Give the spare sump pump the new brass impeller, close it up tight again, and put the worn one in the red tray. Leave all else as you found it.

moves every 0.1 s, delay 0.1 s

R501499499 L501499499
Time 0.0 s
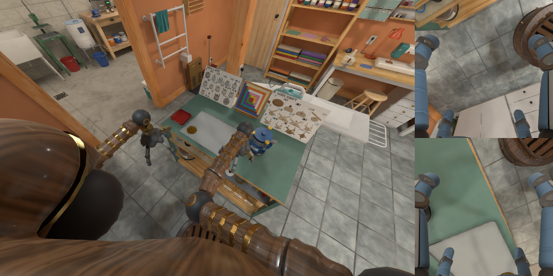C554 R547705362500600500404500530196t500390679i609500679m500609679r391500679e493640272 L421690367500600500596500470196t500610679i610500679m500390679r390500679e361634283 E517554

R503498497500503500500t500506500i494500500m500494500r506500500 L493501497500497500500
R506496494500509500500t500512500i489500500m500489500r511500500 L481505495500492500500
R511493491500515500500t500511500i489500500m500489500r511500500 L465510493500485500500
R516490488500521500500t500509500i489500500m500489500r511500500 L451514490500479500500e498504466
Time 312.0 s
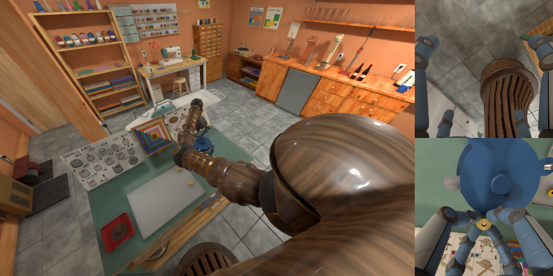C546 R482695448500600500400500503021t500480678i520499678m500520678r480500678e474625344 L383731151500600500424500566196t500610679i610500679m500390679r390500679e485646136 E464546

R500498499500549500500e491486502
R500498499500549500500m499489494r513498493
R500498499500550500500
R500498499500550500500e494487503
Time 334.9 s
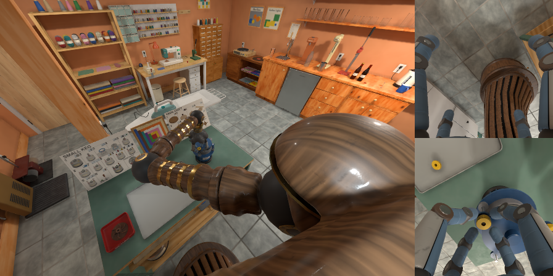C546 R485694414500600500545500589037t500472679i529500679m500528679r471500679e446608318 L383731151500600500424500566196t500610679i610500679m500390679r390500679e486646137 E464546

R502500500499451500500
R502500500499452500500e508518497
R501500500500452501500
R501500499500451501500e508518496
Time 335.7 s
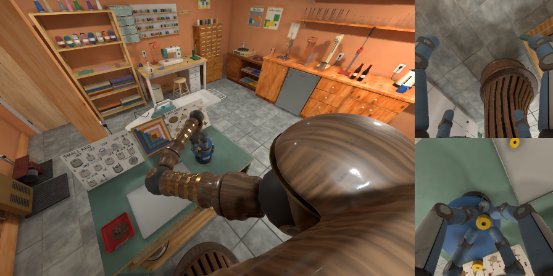C546 R484694414501600500413501549037t500472679i529500679m500528679r471500679e454625315 L383731151500600500424500566196t500610679i610500679m500390679r390500679e486646137 E464546

R502500500500449501500
R502500500500449500500e516520499
R502500500500449500500
R501500500500449501500t500504500i496500500m500496500r504500500e517520500
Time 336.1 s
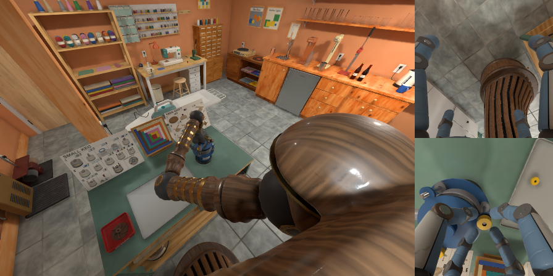C546 R485694414501600500404501474037t500472679i529500679m500528679r471500679e460635313 L383731151500600500424500566196t500610679i610500679m500390679r390500679e485646137 E464546

R502500499500448501500t500510500i491500500m500490500r509500500
R502499499500454501500t500506500i494500500m500494500r506500500e517517501
R502500500500474500500t500504498i494500497m500493497r506500497
R501500500500492500500t500501500i497500500m500498499r503500500
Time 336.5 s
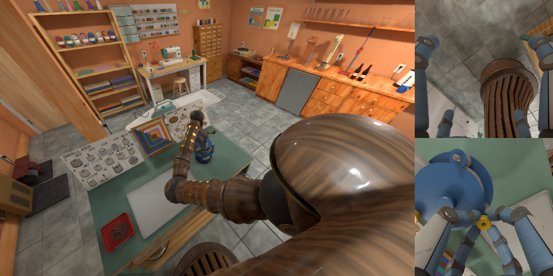C546 R485694414500600500444500417024t500479679i523500679m500522680r477500679e468643313 L383731151500600500425500566196t500610679i610500679m500390679r390500679e485646137 E464546

Rt500500501i501500500r504500500
Rt500503499i496500499m501495498r503500499
R501500500500507501500t500507496i490500495m501489494r508500495
R502500500500527501500t500508495i489500494m500487493r510500494e489488501
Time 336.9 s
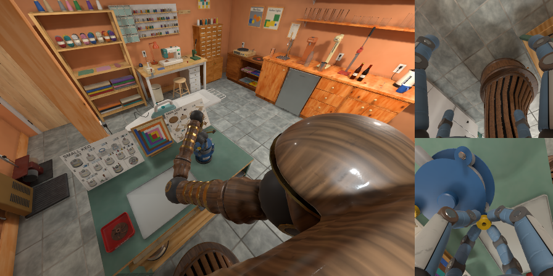C546 R485694414500600500445500417023t500479679i522500679m500522679r479500679e469644313 L383731151500600500424500566196t500610679i610500679m500390679r390500679e485646137 E464546

R502499500500546500500t500506496m500489494r508500495
R501499500500552499500t500506497i490501495m499488494r509499495e480478501
R501499500500551499500t500507496i488501494m499486493r511499494
R501499500500551500500t500508496i487501493e482478502
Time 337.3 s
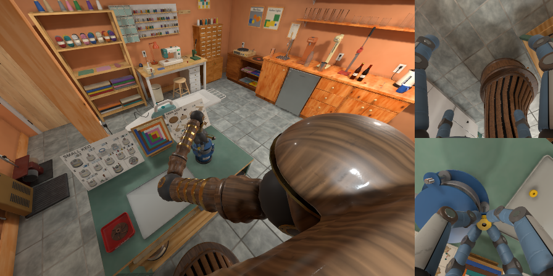C546 R485695414500600500405500468021t500480678i521499678m501521678r480500677e463637313 L383731151500600500424500566196t500610679i610500679m500390679r390500679e485646137 E464546

R501499500500551500500
R501499500500551500500e485477503
R501499500500551500500
R501499500500551499500e487478504
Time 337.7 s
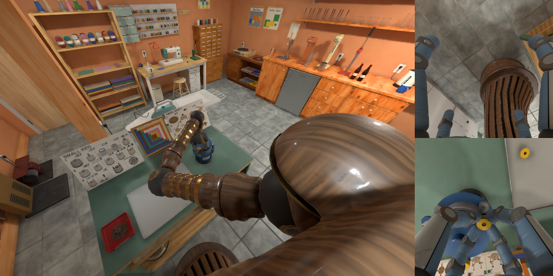C546 R485695414500600500410500544021t500480678i520499678m500520678r480500677e456628314 L383731151500600500424500566196t500610679i610500679m500390679r390500679e485646137 E464546

R501499500500551499500
R501499500500551500500e489479505
R502499500500550500500
R502498500500549500500e492480505
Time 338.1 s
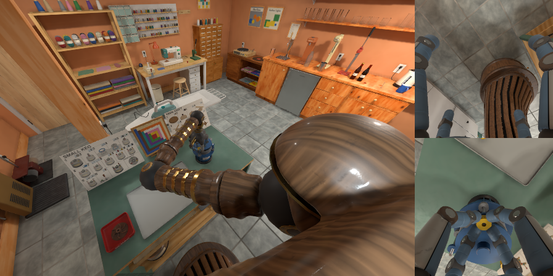C546 R485695414500600500467500595021t500480678i520499678m500520678r480500677e450618316 L383731151500600500425500566196t500610679i610500679m500390679r390500679e485646137 E464546

R501499500500548500500
R501499500500548500500i488503493e493481505
R502498500500549500500
R502499500500549500500
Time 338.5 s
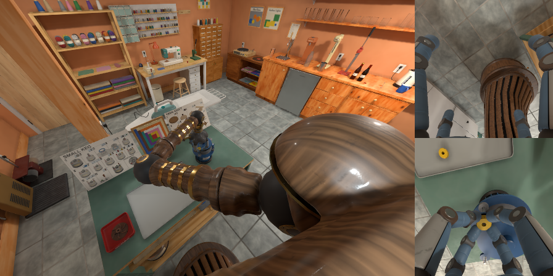C546 R484695414500600500540500592021t500480678i520499677m500520678r480500677e447610318 L383731151500600500424500566196t500610679i610500679m500390679r390500679e485646137 E464546

R502499500500549499500e495483504
R501499500500549500500
R502499500500549500500
R502498500500549500500e497484505
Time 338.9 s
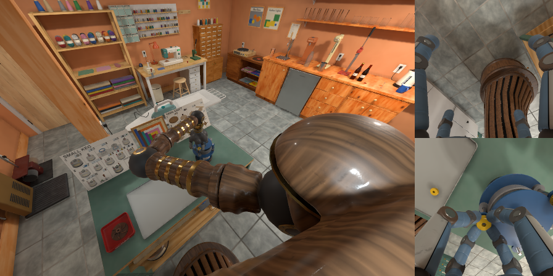C546 R485695414500600500592501540021t500480678i520500677m500520678r480500677e445603320 L383731151500600500424500566196t500610679i610500679m500390679r390500679e486646137 E464546

R502499500500549500500
R501499500500548500500e498485506
R501498500500548499500
R502499500500549500500
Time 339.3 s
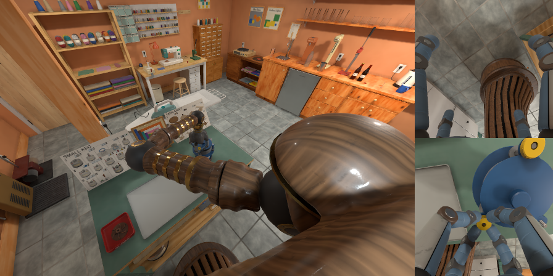C546 R485695414500600499594500467021t500480678i520500677m500520678r480500677e444596323 L383731151500600500424500566196t500610679i610500679m500390679r390500679e486646137 E464546

R502499500501549500500e499488505
R502499500500548500500
R501499500500547500500t500506497i492501496m499491496r508499496
R501499500500546500500t500502499i498500499m500497499r502500499e499489503
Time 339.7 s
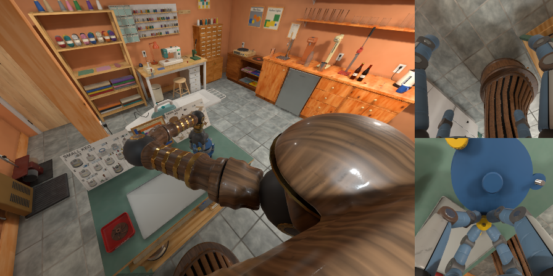C546 R485695414499600500547500412021t500480678i520500677m500520678r480500677e444591325 L383731151500600500424500566196t500610679i610500679m500390679r390500679e486646137 E464546

R501499500500544499500t500499500i501500500m500501500r499500500
R501499500500515500500t500498500i501500500r499500500
R502499500500477500500t500498500i501500500m500501500r498500500e500504498
R502499500500457500500t500497500i502500500m500502500r498500500
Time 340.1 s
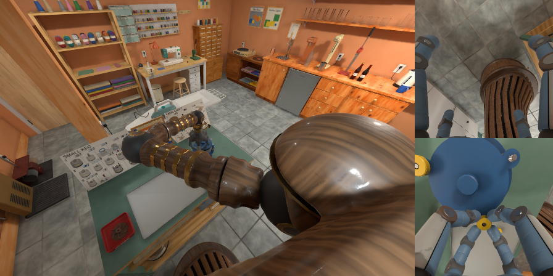C546 R485695414500600500513500401025t500478678i522500678m499523679r478500678e443588326 L383731151500600500424500566196t500610679i610500679m500390679r390500679e486646137 E464546

R501500499500453500500t500495500i505500500m501505499r495500500e501511497
R501500500500453500500t500495500i506500500m501506499r494500500
R502500499500452500500i504500501e501510497
R502500499500451501500t500498501m500502501r498500501
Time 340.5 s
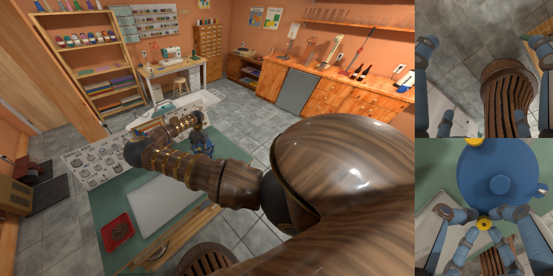C546 R485695414501600500575499433035t500473678i527500678m500527678r472500678e444593324 L383731151500600500424500566196t500610679i610500679m500390679r390500679e486646137 E464546

R501499500500451501500i501500501
R502500500500452500500e502513496
R502500500500452500500
R501500499500451500500
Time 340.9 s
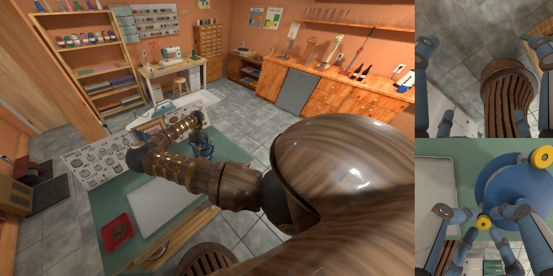C546 R485695414500600500600500502038t500472679i528500679m500529679r471500679e444598322 L383731151500600500424500566196t500610679i610500679m500390679r390500679e486646137 E464546

R501499500500451501500e503514496
R501500500499451501500
R502500500500451500500e504514496
R502500500500452500500
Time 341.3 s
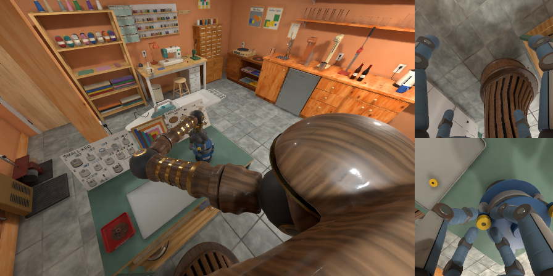C546 R485695414500600500572500570038t500472679i528500679m500529679r471500679e445604320 L383731151500600500424500566196t500610679i610500679m500390679r390500679e486646137 E464546

R502499500500452500500
R502500500500451500500e506517497
R502500500500451501500
R501500500500451501500
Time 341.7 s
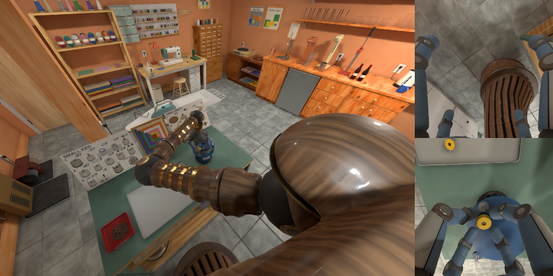C546 R485694414500600500505500600038t500472679i528500679m500529679r471500679e448612317 L383731151500600500425500566196t500610679i610500679m500390679r390500679e485646137 E464546

R501500499500451500500e508518496
R501500499500451500500
R501500500500450500500e510519497
R502500500500449500500
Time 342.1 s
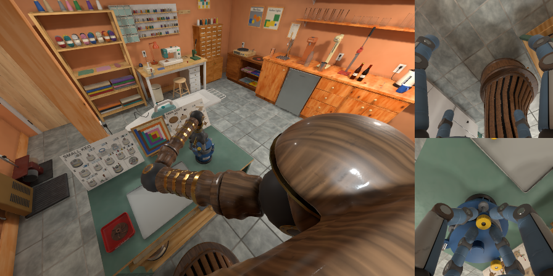C546 R485695414500600500435500576038t500472679i528500679m500529679r471500679e451620315 L383731151500600500424500566196t500610679i610500679m500390679r390500679e485646137 E464546

R502499500500449500500e512520498
R502500500500449500500
R502500500500449501500e515520499
R502500499499449501500
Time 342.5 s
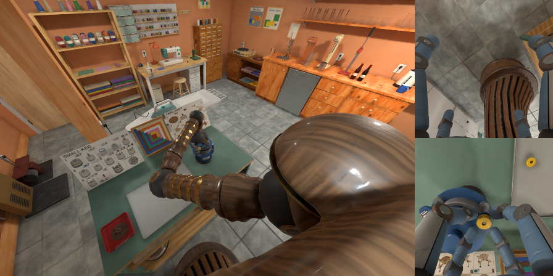C546 R485694414501600500400501508038t500472679i528500679m500529679r471500679e457630314 L383731151500600500424500566196t500610679i610500679m500390679r390500679e485646137 E464546

R501500500500449500500e517520499
R502500500500449500500t500506500i495500500m500494500r505500500
R502500500500448501500t500511500i489500500m500489500r511500500e519520500
R502500499500457501500t500503498i496500498m500495498r504500498
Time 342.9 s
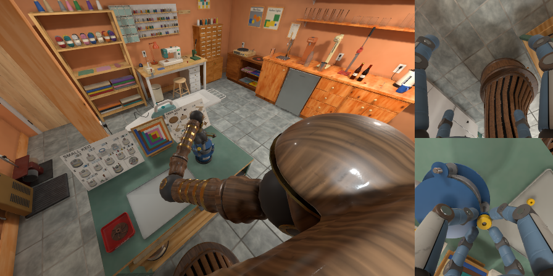C546 R485695414501600500424501435032t500475679i526500679m500526679r473500679e464639313 L383731151500600500424500566196t500610679i610500679m500390679r390500679e485646137 E464546

R501499499500478501500t500502499i498500499m500498499r502500499
Rt500502499i498500499m501497498r501500499
Rt500507499i492500498m501492497r508500498
Rt500508497i490500496m500489496r510500496
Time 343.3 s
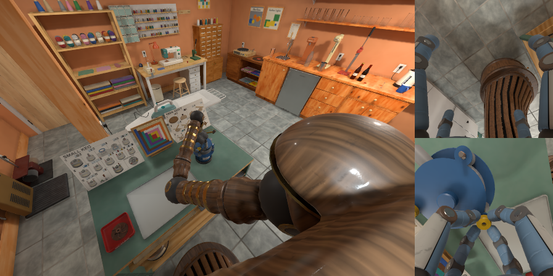C546 R484695414500600500446500416024t500479679i522500678m500522679r478500678e469644313 L383731151500600500424500566196t500610679i610500679m500390679r390500679e485646137 E464546

R502500500500511500500t500508496i489500495m500488495r511500495
R502500500500532500500t500508496e486486501
R501500500500547500500i489500495m500488494
R501500500500552500500t500509496i487501494m499486493r512499495e480478501
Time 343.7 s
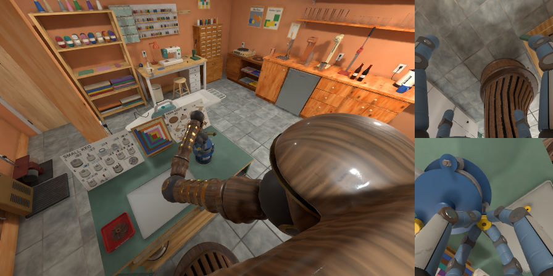C546 R485695414500600500422500437021t500480679i521499678m500521679r480500678e466641313 L383731151500600500424500566196t500610679i610500679m500390679r390500679e485646137 E464546

R501500500500552500500t500510495i485501492m499484492r513499493
R501500500500551499500e483478502
R501500500500551499500r513499493
R501500500500551500500m498484492e485477504
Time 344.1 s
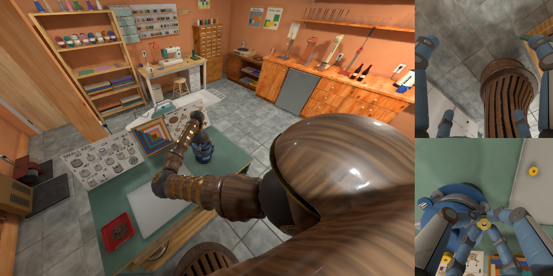C546 R485695414500600500401500511021t500480679i521499678m501520679r480500678e458631314 L383731151500600500424500566196t500610679i610500679m500390679r390500679e485646137 E464546

R501500500500551500500
R501500500500551500500e488478504
R501500500500551500500
R501500500500550500500e490480505
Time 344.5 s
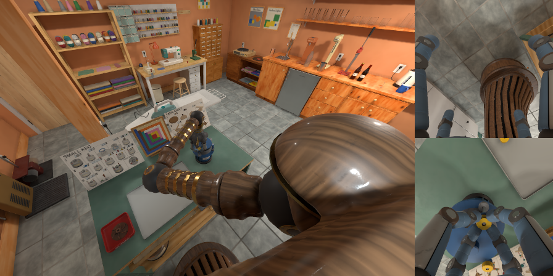C546 R485695414500600500437500578021t500480679i521499678m500520679r480500678e452622315 L383731151500600500424500566196t500610679i610500679m500390679r390500679e485646137 E464546

R501500500500549500500t500511494i485502492m498485492r513498493
R501500500500549500500e492481504
R501500501500549500500
R502500501500549500500
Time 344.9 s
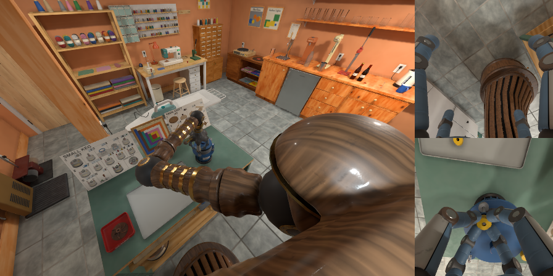C546 R484695414500600500508500600021t500480679i520500678m500520679r480500678e448613317 L383731151500600500424500566196t500610679i610500679m500390679r390500679e485646137 E464546

R502500500500549500500e495482506
R502500500500549500500
R502500501500548500500
R502500500500548500500e496484505
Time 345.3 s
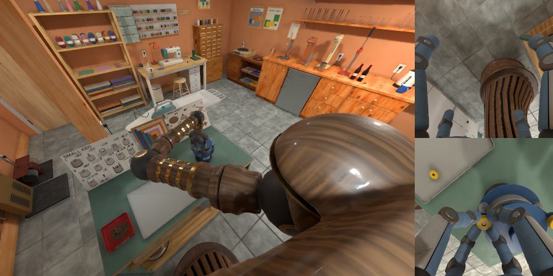C546 R485695414500600500574500568021t500480679i520500678m500520679r480499678e446606320 L383731151500600500424500566196t500610679i610500679m500390679r390500679e485646137 E464546

R501500500500549500500
R501500500500549500500
R501500500500549500500e498487505
R502500500500549500500
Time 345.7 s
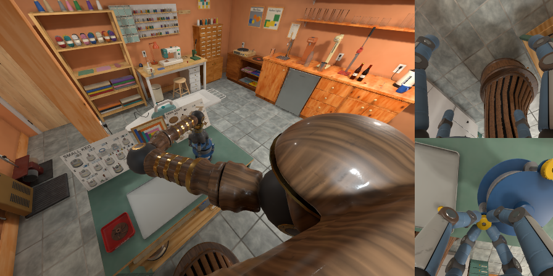C546 R485695414500600500600500500021t500480679i520500678m500520679r480499678e444599322 L383731151500600500424500566196t500610679i610500679m500390679r390500679e485646137 E464546

R502500500500549500500e498486505
R502500500500549499500
R502500500500548500500e499488504
R501500500500547500500
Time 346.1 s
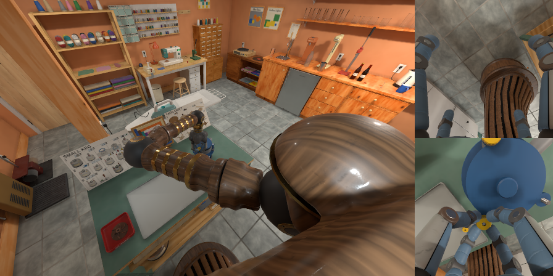C546 R485695414500600500573500432021t500480679i520500678m499520679r480499678e444593324 L383731151500600500425500566196t500610679i610500679m500390679r390500679e486646137 E464546

R501500500500547500500t500507497i492501496m500491496r508500496
R501500500500547500500t500501499i498500499m500498499r501500499e500489505
R501500500500540500500t500499500i501500500m500501500r499500500
R502500500500507500500t500498500i501500500m500501500r499499500
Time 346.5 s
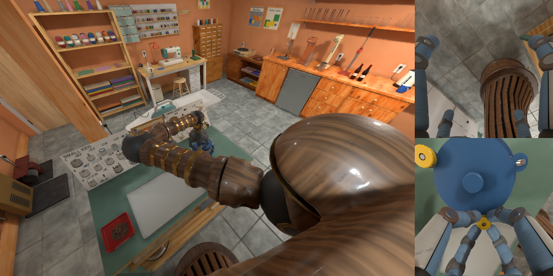C546 R484695414499600500511500401023t500479679i521500679m500521679r479500678e443588326 L383731151500600500424500566196t500610679i610500679m500390679r390500679e486646137 E464546

R502500500500471500500t500498500i502500500m499502500r498499500
R501500500500455500500t500497500i502500500r498500500e500509496
R501500500500453500500t500494500i507500500m501506499r493501500
R501499500500453500500t500494500i506500500m501507499r493501500
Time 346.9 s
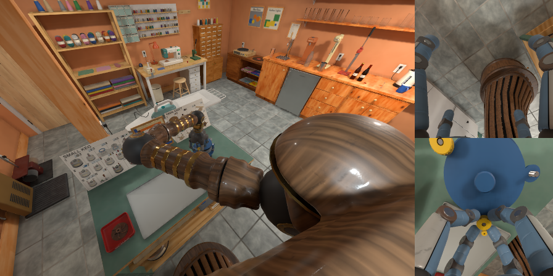C546 R485695414500600500550500413028t500476679i524500679m499524679r476499679e444590325 L383731151500600500425500566196t500610679i610500679m500390679r390500679e486646137 E464546

R502500499500452500500t500496500i504500500m501505500r496500500e501511496
R502500499500451501500
R502499500500451501500
R502500500500452500500m500499500e502512496
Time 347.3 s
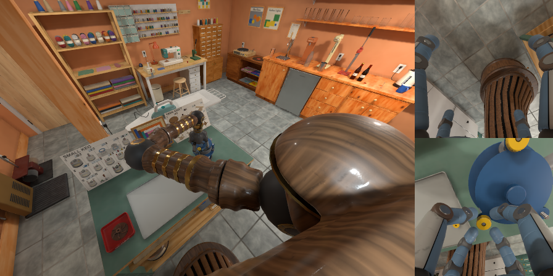C546 R485695414500600500595500469039t500471679i528500679m500530679r471500678e444595323 L383731151500600500424500566196t500610679i610500679m500390679r390500679e486646137 E464546

R501500500500452500500
R501500499500451501500
R501500500500451501500e503514496
R501500500500451500500
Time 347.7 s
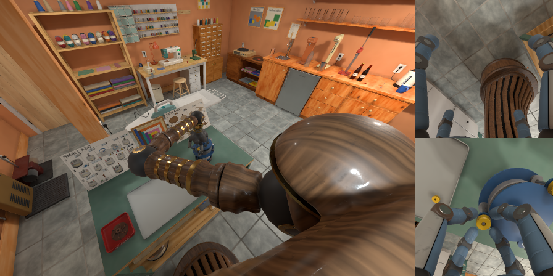C546 R485695414500600500591500542038t500471679i528500679m500529679r471500678e445601321 L383731151500600500424500566196t500610679i610500679m500390679r390500679e486646137 E464546

R502500500500451500500e503513496
R502500500500452500500
R502499500500452500500
R502500499499451500500e506517497
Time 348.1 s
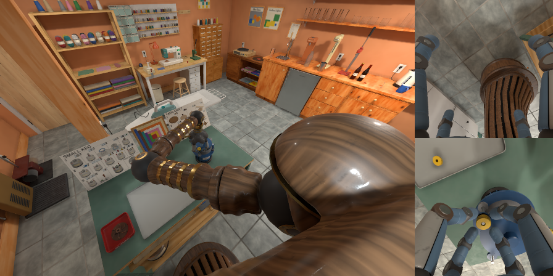C546 R485695414501600500538500592038t500471679i528500679m500529679r471500678e446607319 L383731151500600500424500566196t500610679i610500679m500390679r390500679e486646137 E464546

R502500500499451500500
R501500500500452501500
R501500500500452501500e508518496
R501500500500451501500
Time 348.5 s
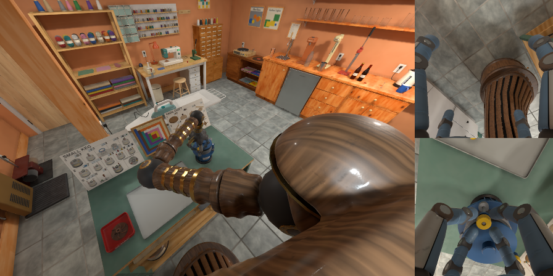C546 R485695414500600500465500594038t500471679i528500679m500529679r471500678e449616317 L383731151500600500424500566196t500610679i610500679m500390679r390500679e486646137 E464546

R501500500500451500500e510519496
R502500499500451500500
R502499499500450500500e512520497
R502500500500449501500
